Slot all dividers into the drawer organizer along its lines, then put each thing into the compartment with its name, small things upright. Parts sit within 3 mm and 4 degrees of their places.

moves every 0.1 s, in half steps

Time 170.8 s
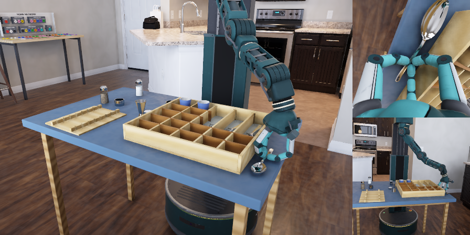C521 R567602432470595501420474554009t500486637i509505637m489506638e556517500

Ri494497499m506497499
Rm505497499
Rt500503499i498499498m502499498
Rt500505497i496498495m504498495
R500498500
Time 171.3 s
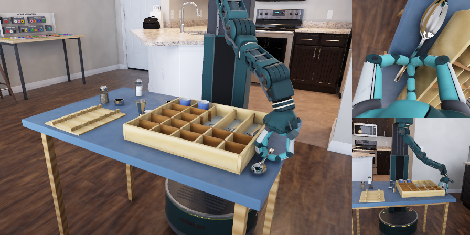C521 R567602432470595501420474554005t500485637i507504637m492504637e556517501

R500484500t500504498
R500470500
R500462500
R501468502
R500484500
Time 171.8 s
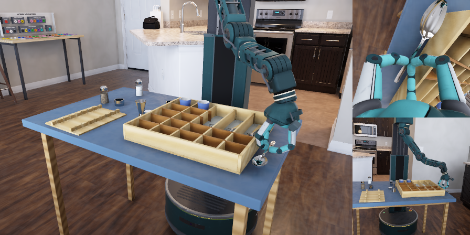C521 R567595432470595501420475554005t500485636i507504636m492505636e556520504

hold
hold
hold
R507486504498502494500
R519470509499502490500
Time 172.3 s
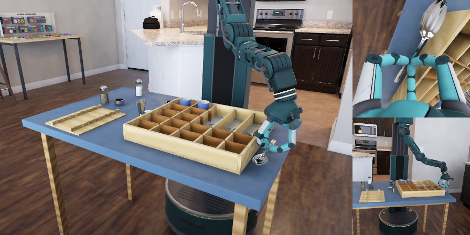C521 R567594432471596501420476555005t500485636i507504636m492505636e555521505

R537452515498500486500
R545442521496496487500
R507450542500496484500
R460464565505498482500
R428472586507500481500
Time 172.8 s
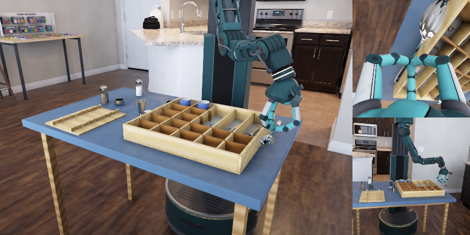C521 R571582441485599500416488553005t500485636i507504636m492505636e552529515

R420474601507502481500
R422480609509504479500
R425486612511504478500
R427488613509504481500
R428490615507504481500
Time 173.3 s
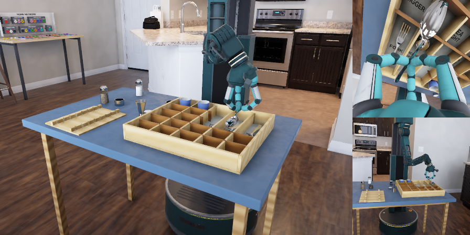C521 R552576470504600506416500555005t500485636i507504636m492505636e541539538

R431492612507506481500
R439494604506506484500
R455502579505506488500
R473512551504504493500
R486512525
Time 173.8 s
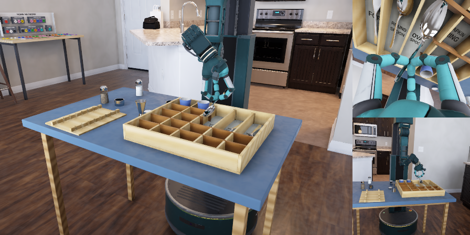C521 R539575493518598508420509559005t500485636i507504636m492505636e541541555

hold
R498502501
hold
R500504500
R500516500
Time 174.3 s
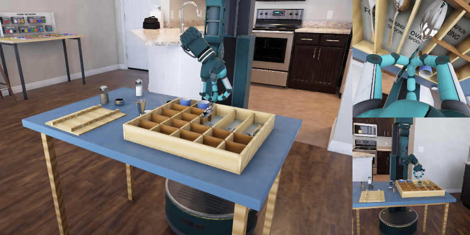C521 R538576494518598509420509559005t500485636i507504636m492505636e541541556

R499532502501498502500
R499548502
R501558502
R500552500
R500538500
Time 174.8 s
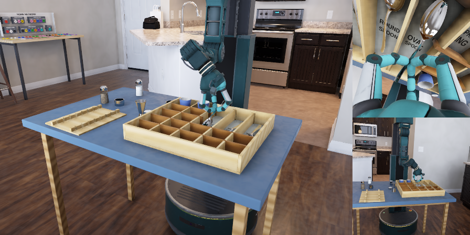C521 R538589494517598510419508558005t500485636i507504636m492505636e542541558

R500526500
R500520500
R500512500
hold
hold
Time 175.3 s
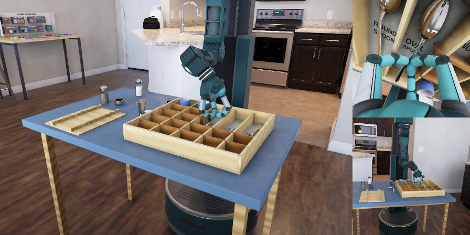C521 R538593494517598510419508558005t500485636i507504636m492505636e543541558

hold
Rt500503498i497498497m503498497
Rt500500499i503501499m498501499
Rt500496500i509505500m492504500
Rt500495501i511506501m490505501
Ri509505501m491505501
Rm496502500
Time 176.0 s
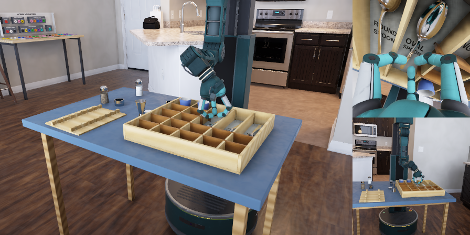C521 R538593495517598510419508558020t500480636i514508636m484509637e543541559

hold
Ri504502501
R497492497
R497474497i505503502
R498458499
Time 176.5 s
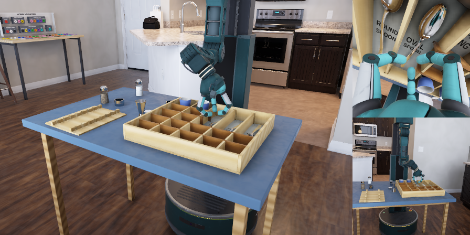C521 R538589494517598510419508558025t500479637i519511637m483510636e543542558

R500452500i500500501
R501462502i498499500
R500480500
hold
R500500500
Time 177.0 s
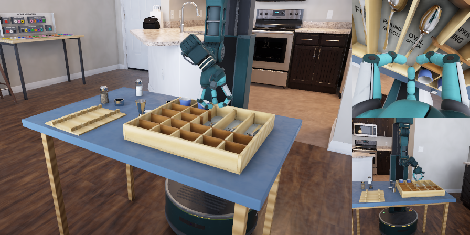C521 R538583494517598510419508558025t500479637i518510637m483510636e542541557

hold
Rt500503501i499500502m500500502
Rt500516506i499500510m501500511
Rt500533507i501501520m499501520
Rt500545499i497498519m503498520
Rt500538493i496498513m504498513
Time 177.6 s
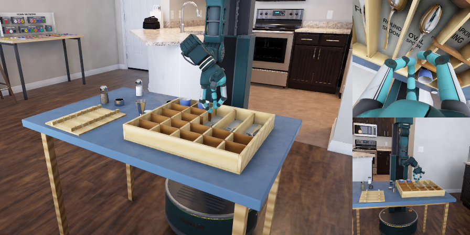C521 R538583494517598510419508558022t500511645i520512657m480512657e542541557

Rt500521492
Rt500507496
Rt500504496m502499500
hold
Rt500493502i509505501
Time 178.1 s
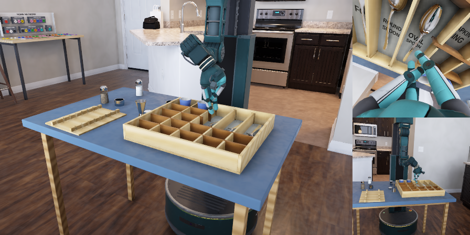C521 R538583494517598510419508558031t500534635i516509662m484509662e542541557

Rt500493501
Rt500493501i509505500
Rt500491500i509505500
Rt500494497i509505499
Rt500499492i509505499
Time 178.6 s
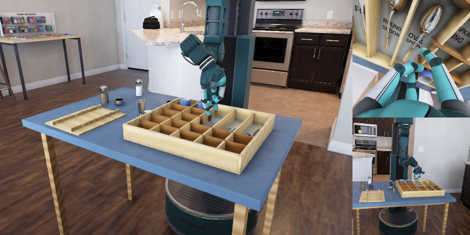C521 R538583494517598510419508558032t500522636i528516662m484509662e542541557

Rt500505486i509505498
Rt500505486i509505498
Rt500503490i509505497
Rt500502492i509505497
Rt500502492i508505497
